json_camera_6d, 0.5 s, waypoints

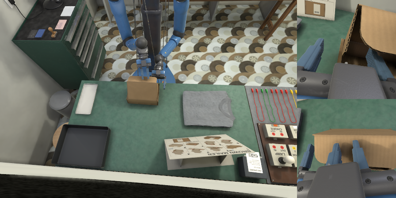R -21 -149 1063, 11 96 26, -99 11 1, 26. L 64 -87 1124, -8 96 -26, -100 -6 7, 90. Base. Camera 1088, -6 -44 -90
{"right": {"position": [-0.021, -0.149, 1.063], "rotation": [0.022, 0.264, -0.964, -0.993, 0.114, 0.008], "gripper": 0.026}, "left": {"position": [0.064, -0.087, 1.124], "rotation": [-0.052, -0.263, -0.963, -0.996, -0.060, 0.070], "gripper": 0.090}, "base": [0.000, 0.000, 0.000]}

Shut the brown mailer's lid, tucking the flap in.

{"right": {"position": [-0.021, -0.149, 1.064], "rotation": [0.022, 0.265, -0.964, -0.993, 0.114, 0.009], "gripper": 0.026}, "left": {"position": [0.069, -0.120, 1.131], "rotation": [-0.060, -0.250, -0.966, -0.995, -0.061, 0.077], "gripper": 0.090}, "base": [0.000, 0.000, 0.000]}
